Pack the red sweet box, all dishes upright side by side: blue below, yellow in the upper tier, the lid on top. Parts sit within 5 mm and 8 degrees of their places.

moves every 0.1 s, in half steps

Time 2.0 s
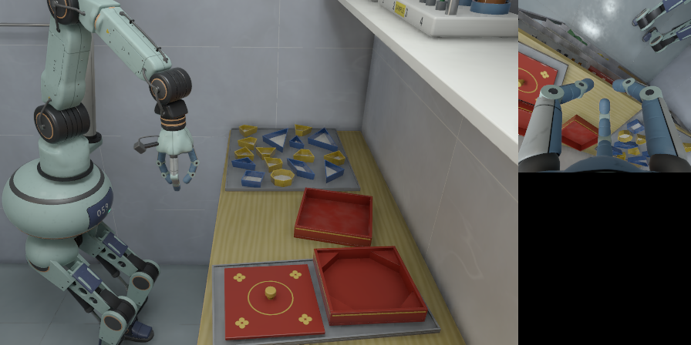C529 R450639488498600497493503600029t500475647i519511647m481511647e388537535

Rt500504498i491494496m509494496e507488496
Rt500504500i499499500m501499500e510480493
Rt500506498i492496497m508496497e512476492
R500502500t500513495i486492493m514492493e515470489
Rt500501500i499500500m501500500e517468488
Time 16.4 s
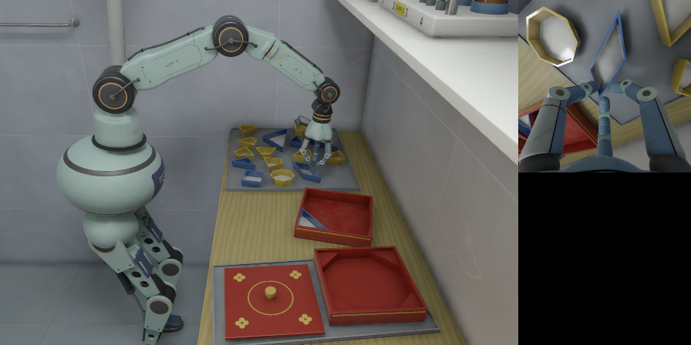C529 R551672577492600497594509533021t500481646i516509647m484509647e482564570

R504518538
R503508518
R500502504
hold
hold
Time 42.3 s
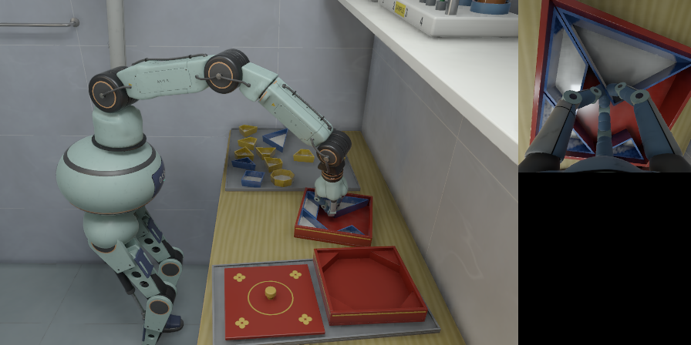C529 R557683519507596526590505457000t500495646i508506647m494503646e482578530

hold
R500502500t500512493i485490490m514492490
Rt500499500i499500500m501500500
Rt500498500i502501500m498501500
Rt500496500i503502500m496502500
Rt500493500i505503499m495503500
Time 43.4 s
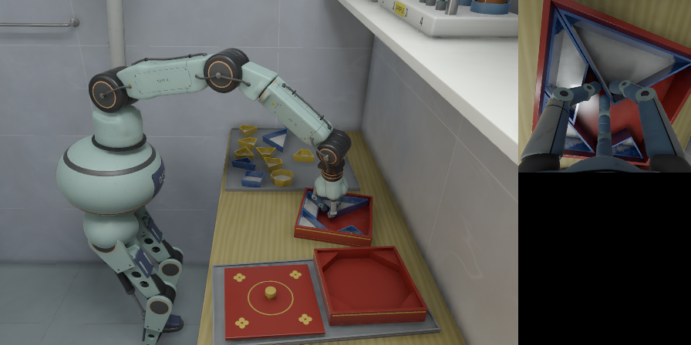C529 R557682519508596526590505456014t500485647i514508646m488507646e482578530

R493446510498496500500i499499500
R479434525496490500500
R463444550494482502500
R444468575492472502500
R431488592490464503500
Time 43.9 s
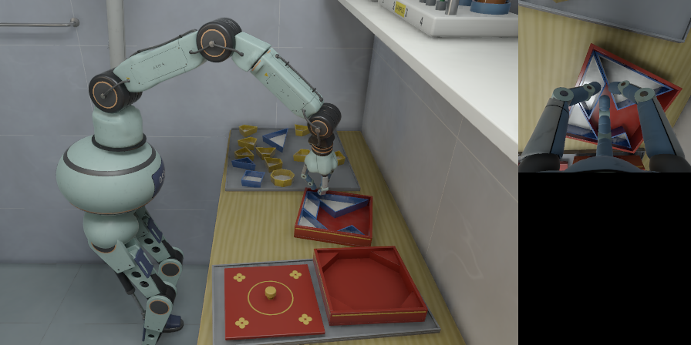C529 R547669532503597522596503472014t500485647i513508646m487507647e477560537

R425498598488462503500
R423500600488462503500
R425500598490462503500
R425500598490462503500
R425500598488464503500
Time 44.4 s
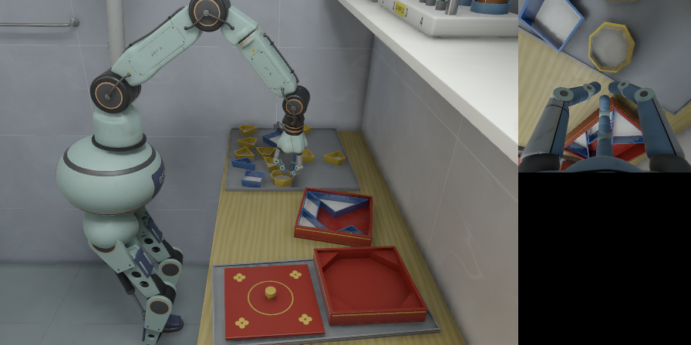C529 R526669558496599511600503507014t500485647i513508646m487507647e470544554

R427500596488464503500
R425500598490462503500
R427500596490464503500
R429502594490466503500
R434508583492474502500
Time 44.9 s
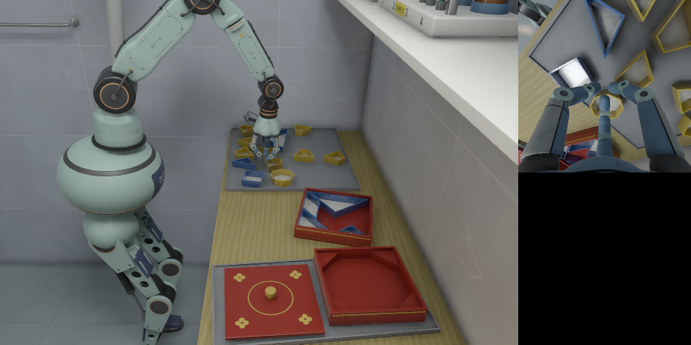C529 R506669584493600499592507539014t500485647i513508646m487507647e462535571

R442516575496482502500
R453520560498490502500
R466520544
R479512525500498502500
R493504510
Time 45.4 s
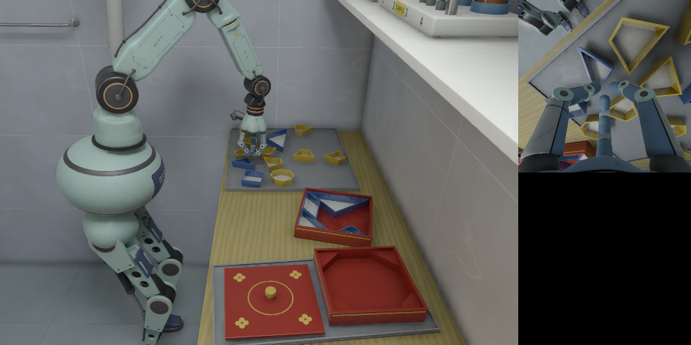C529 R496673596492600496589509545014t500485647i513508646m487507647e460536581

hold
hold
hold
R500514500t500496500i504502500m496502500
R502526500
R502528502498502502500m497502500
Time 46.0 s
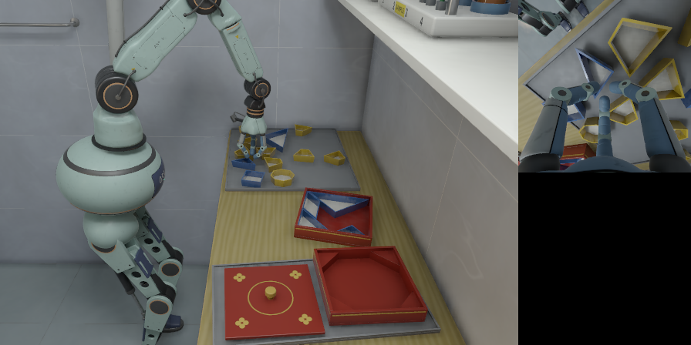C529 R496676596492600496589509545019t500482647i515509646m485509646e461538581

R500524502i501501500
R500522500500500500500
R500520500
R500512500
hold
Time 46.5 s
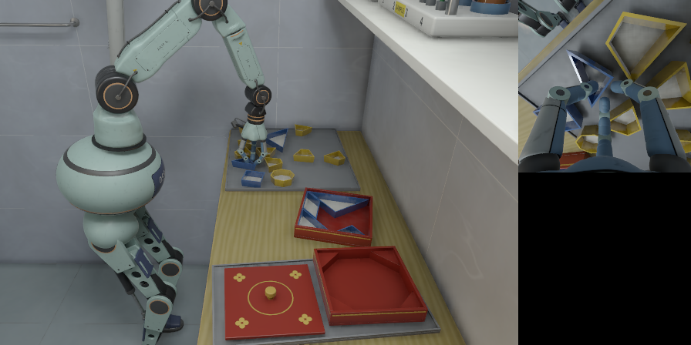C529 R497682596491600496589509545022t500481647i516510646m484509647e465542583

hold
Rt500506500i496497500m504498500
hold
Rt500506500m504497500
Rt500506500i496498500m504497500
Rt500506500i496498500m504497500
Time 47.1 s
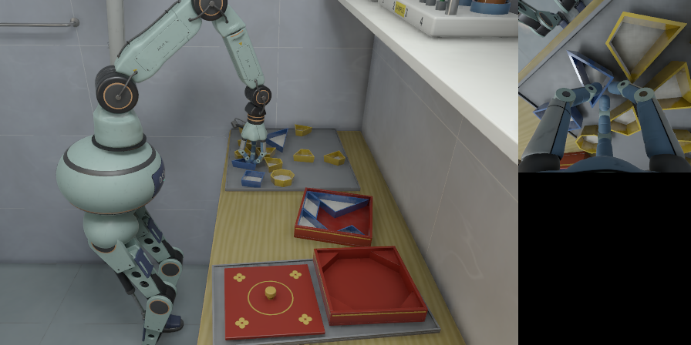C529 R496682596492600496589509545011t500488647i512507647m488507647e464541583

Rt500506500i496498500m505498500
Rt500500499i495497500m505497500
Ri500499500m506496500
Rm506496499
Rt500513495i490493494m510493493
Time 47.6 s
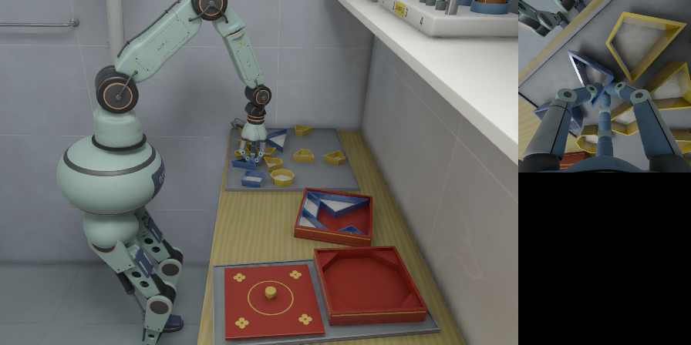C529 R497682596492600496589509545005t500488647i509505647m493505648e464541583

Rt500522489i478487484m520488483
Rt500527484i472484477m526484475
R500496500
R500478500t500523485m524482477
R502458496500502500500m523483478
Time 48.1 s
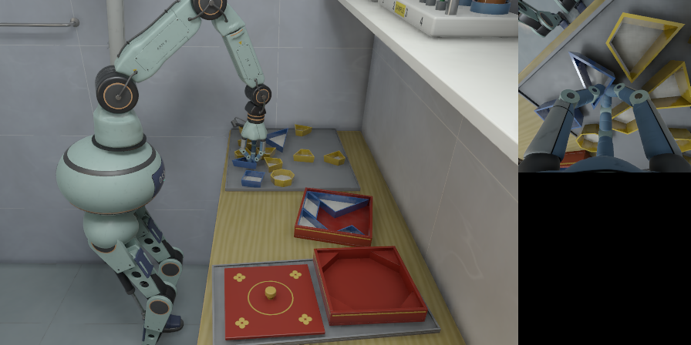C529 R497680596491600496589509545000t500492646i506505645m496505646e463540582

R513446479500510500500
R528448457500520500500
R546468430500534502500
R561488409500544502500
R571498396500550502500
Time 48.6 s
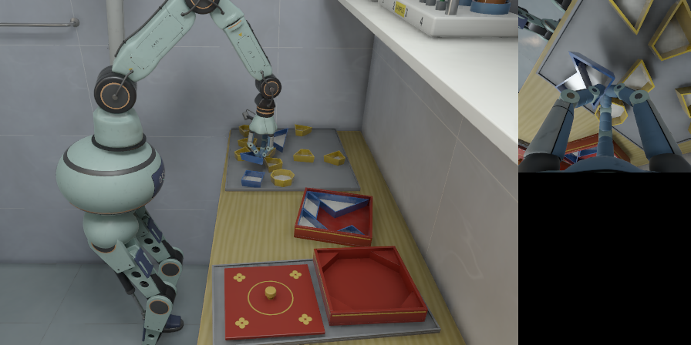C529 R506670582490600499597510522000t500492646i506505645m496505646e462536572

R571500396500552500500
R569502394500552500500
R569500394500550500500t500523485m523483480
R569500396498552500500
R571502394498552500500
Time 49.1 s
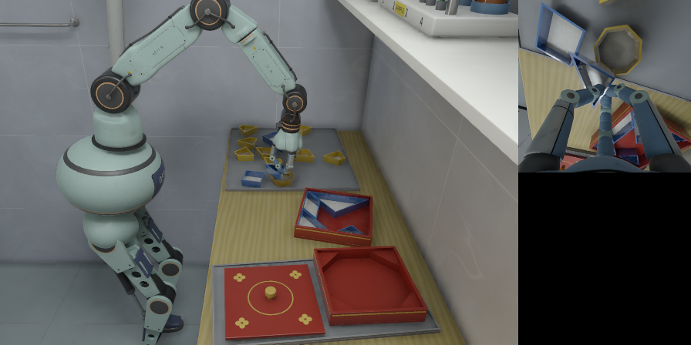C529 R525670554490599504596511474000t500492646i506505645m495505646e470544556

R571502394500552500500
R569500396500552500500
R567500398500550500500
R569500398500550500500
R565502403498548500500
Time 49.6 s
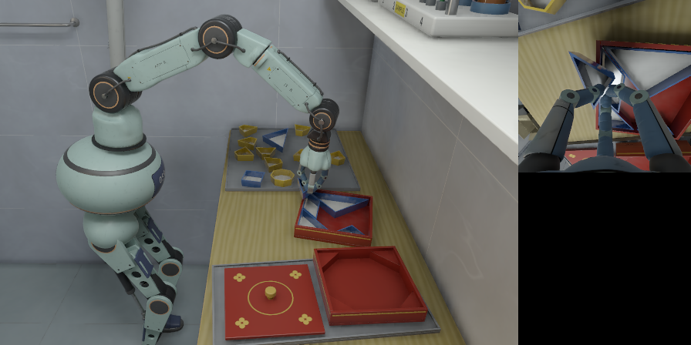C529 R544670526491599509572512432000t500492646i506505645m495505646e478560540

R558502413498542500500
R543500436500530498500
R528498459500520498500
R515498481t500524484m522482480
R506500494498504500500
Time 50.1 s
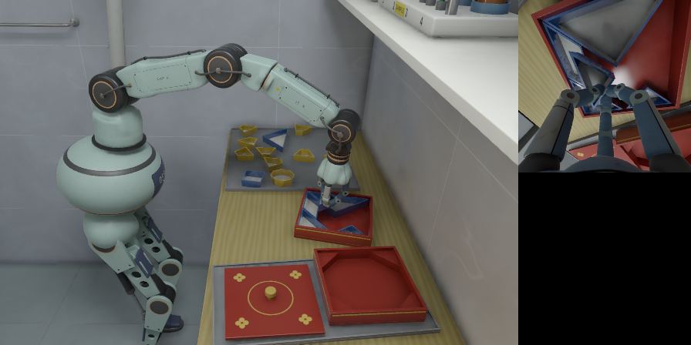C529 R554670510494599511553512416000t500492646i506505645m495505646e482575531

hold
R500500502500500498500
hold
hold
R500512502500500502500
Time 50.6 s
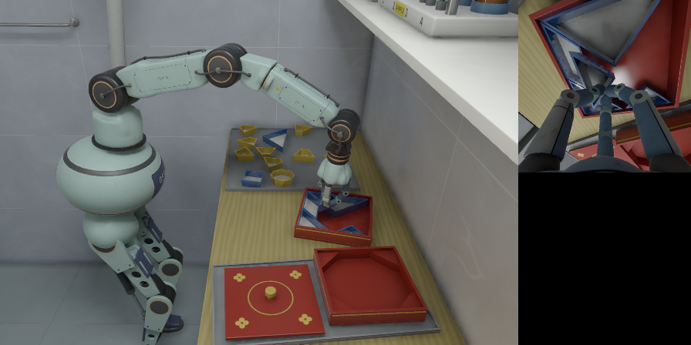C529 R554670510494599510552512415000t500492646i506505645m495505646e481575531

R500524502502502502500
R500530502
R500528500
R500528500
R500528500m521483481
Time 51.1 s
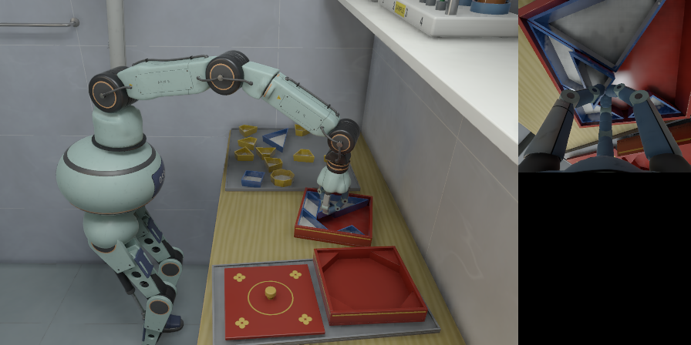C529 R554678510493599511551513415000t500492646i506505645m495505646e483580531

R500526500
R500522500
R500512500
hold
hold
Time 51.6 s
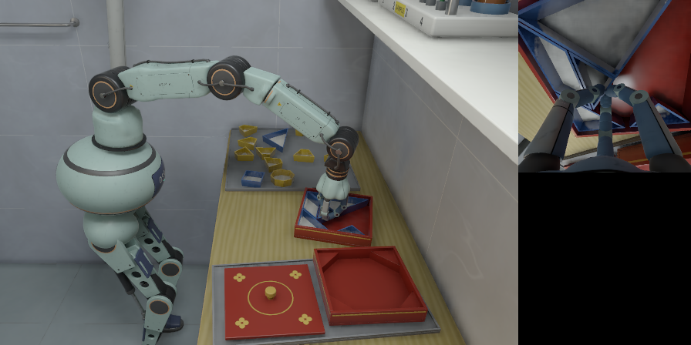C529 R554682511494599511551513415000t500493646i506505645m495505646e483583531

R500500500
Rt500519488i480487485m517487487
Rt500507497i493495496m506495497
Rt500499500i501500500m499500500
Rt500497500i503501500m498501500
Rt500495499i504502499m496502499
Rt500492499i505502500m493503499
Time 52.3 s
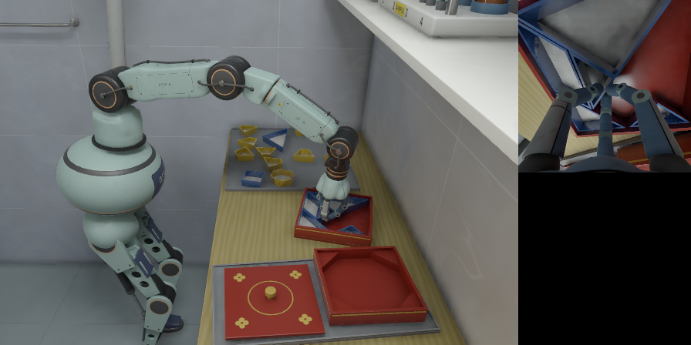C529 R554682510494599511551513415006t500489647i509507646m493507646e483583531

Ri505501501m492502500
Rt500497500i504501501m494501501
R500496500m497500501
R500476500
R498452506i501500500
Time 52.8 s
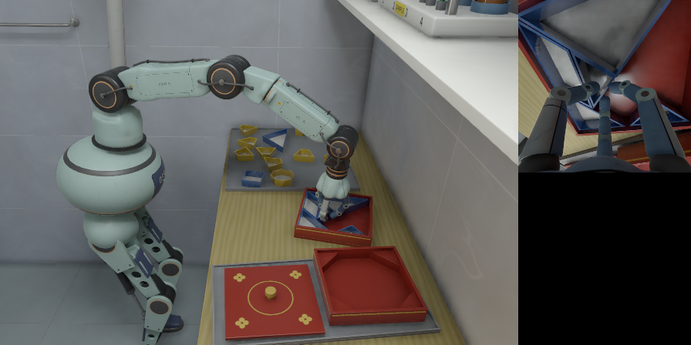C529 R554680511493599511551513415017t500483646i514509646m486509647e483581531

R492440530500504500500
R481442561500508500500
R471460594498510498500
R464486616498512498500
R460498624498512498500
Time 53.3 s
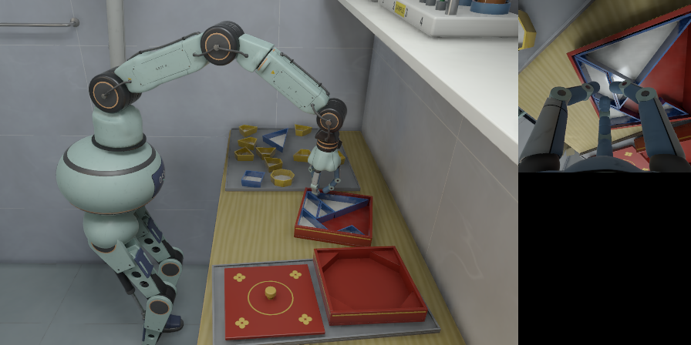C529 R548669530496599510545511411018t500483646i514509646m486509647e479560542

R460500626500512498500
R460500628500514498500
R460500626500514498500
R462500624500514498500
R462500624500514498500
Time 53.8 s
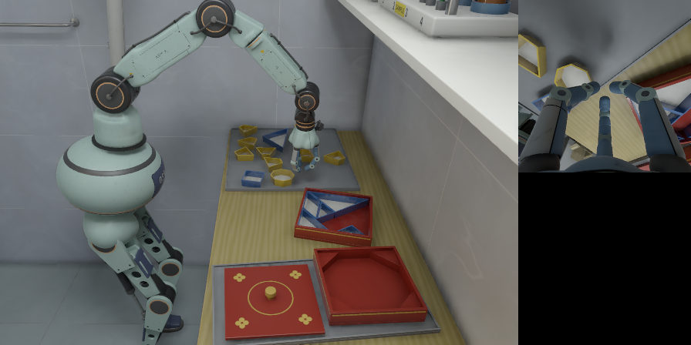C529 R537669564500600509534508406018t500483646i514509646m486509647e473547559

R462500624500512498500
R460500624500512498500
R460500626500514498500
R460500624500514498500
R460500626500512498500
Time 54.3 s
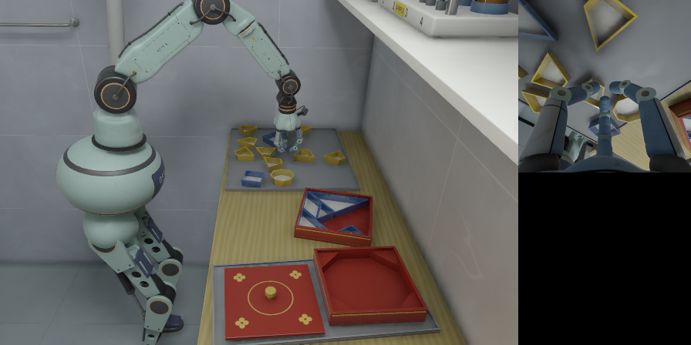C529 R527669598503600507522506403018t500483646i514509646m486509647e467543577

R462498626500512498500
R462500622500514498500
R464504618500512498500
R467512608500508498500
R471520592500506498500
